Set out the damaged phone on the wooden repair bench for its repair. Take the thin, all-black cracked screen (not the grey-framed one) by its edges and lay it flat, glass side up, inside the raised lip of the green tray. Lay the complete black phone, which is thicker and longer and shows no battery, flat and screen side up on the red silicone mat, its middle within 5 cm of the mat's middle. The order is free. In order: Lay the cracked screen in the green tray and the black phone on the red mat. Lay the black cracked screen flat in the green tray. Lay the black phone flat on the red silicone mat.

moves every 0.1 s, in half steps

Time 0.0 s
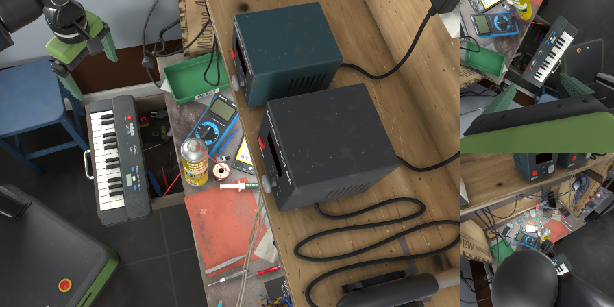C568 R433686369500600500448500414110e414618353

hold
R503500499
R513500494503494499500
R532500486506488494500
R557498475510478491500
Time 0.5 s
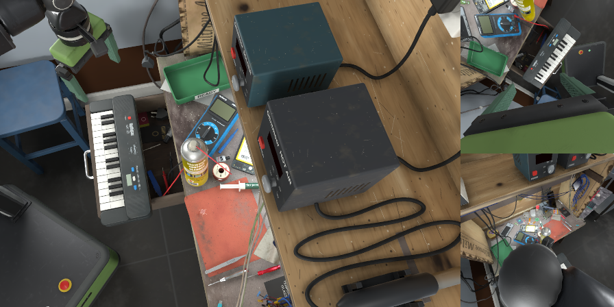C568 R436686367502600502452503412110e415618351

R581496460512470485500
R603494447512460477500
R621490430512454470500
R636486413510450463500
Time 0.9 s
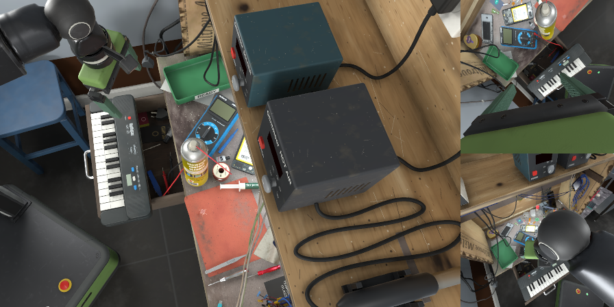C568 R454684358513598512476515404110e423618339

R644480395506446458500
R647474379499446453500
R644468365490446448500
R634464356485450446500
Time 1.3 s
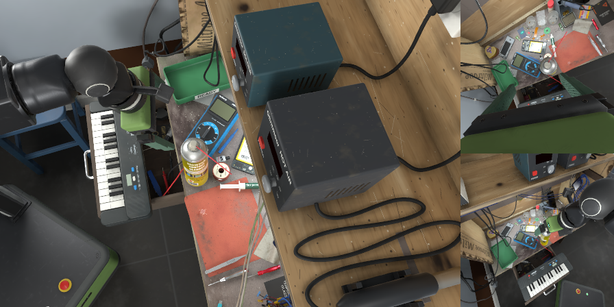C568 R476681340531593519508517402110e432618318

R620462353480454449500
R604460356476460452500
R588460367473468457500
R569464386474476464500
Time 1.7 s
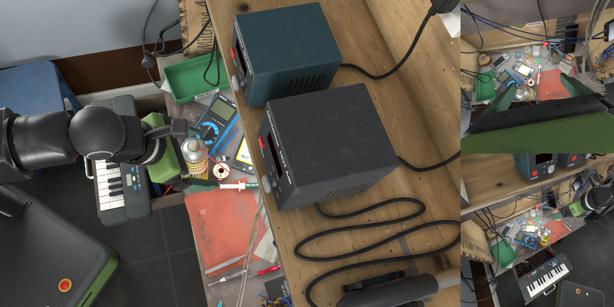C568 R497674313554582518537496407110e436619298

R550472409477482473500
R532480437485488482500
R516488465491494490500
hold
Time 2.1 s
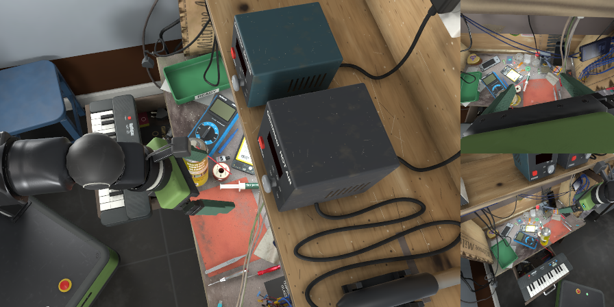C568 R502671303560578516543485411110e437619289

hold
hold
hold
R500502500
R500508500e500508500
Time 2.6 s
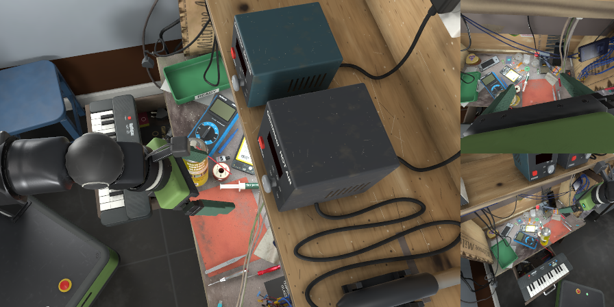C568 R502671302561578515543484411110e436619289

R500518500e500518500
R500528500e500530500
R500538500e500540500
R500548500e502546501
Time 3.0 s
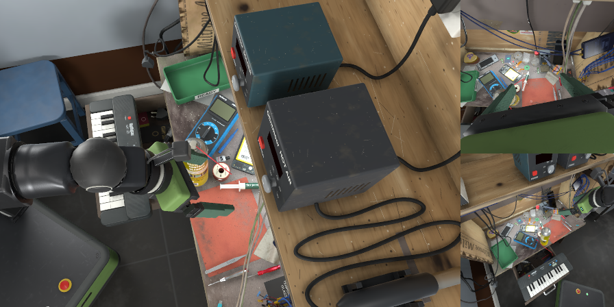C568 R502675302561578515543484411110e437623289

R500558500e504552501
R500566500e508556503
R500568500e508556503
R503566499e506556502
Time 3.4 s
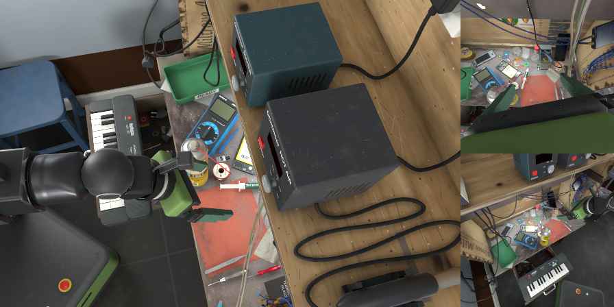C568 R502687302560579515543484411110e437632290

R503562499e502556501
R500564500e502556501
R500562500e500556500
R500562500e500556500
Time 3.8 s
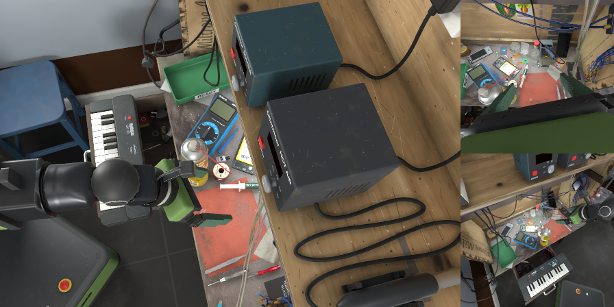C568 R502697302559579515543484411110e438642290

R500562500e500556500
R500562500e500556500
R500562500e500556500
R500562500e500556500
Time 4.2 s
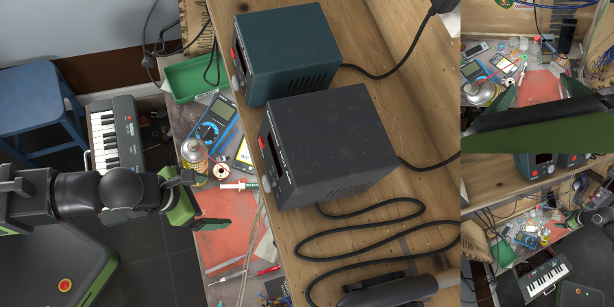C568 R502705302559579515543484411110e438652290

R500562500e502556501
R500562500e502556501
R500562500e500556500
R500562500e500556500
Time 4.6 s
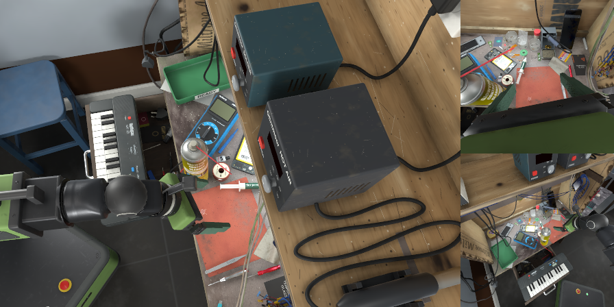C568 R502717302559579515543484411110e438662290

R500564500e502556501
R501562498e500556500
R501562498e500556500
R500560500e500556500
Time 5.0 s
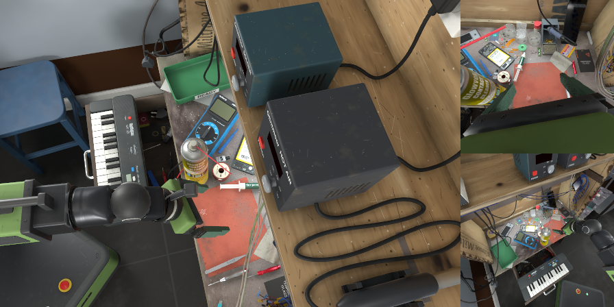C568 R502727302559579515543484411110e438672290

R500562500e500556500
R500562500e500556500
R500562500e500556500
R500560500e500556500
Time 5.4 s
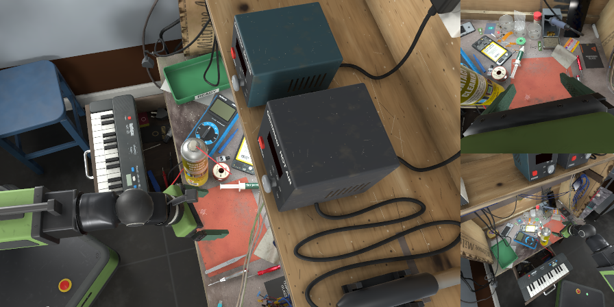C568 R502737302560579515543484411110e438682290

R500556500e496556501
R500548500e492554499
R500538500e494544500
R500526500e496530499
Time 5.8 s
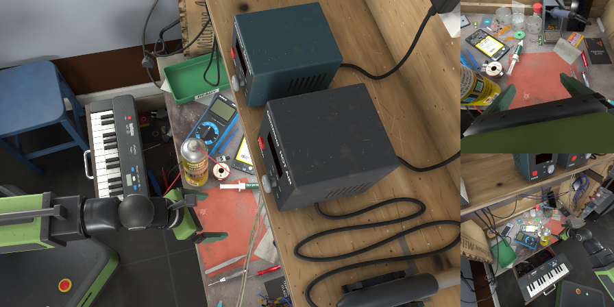C568 R502745302561578515543484411110e437692289

R500514500e498516499
hold
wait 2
R500500500500500500460
R500500500500500500460
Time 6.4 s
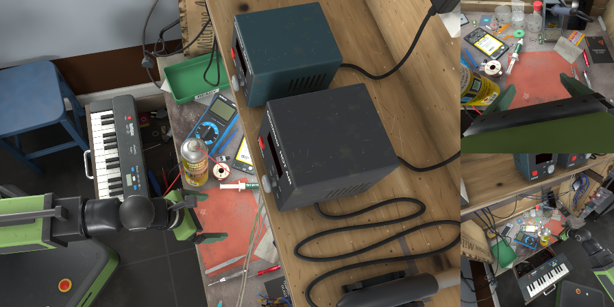C568 R502746302561578515543484411110e437693289

R500500500500500500460
R500500500500500500460
R511494506499496496460
R522488510499492491460
